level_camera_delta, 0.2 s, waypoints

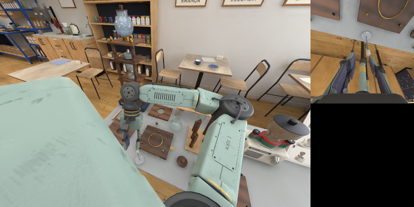R -104 452 226, -6 91 -42, 99 0 -13, 38. Base. Head 48 42. Camera 615, 0 67 75, 100 0 0

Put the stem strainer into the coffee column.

R508500496 B500500500 E499500
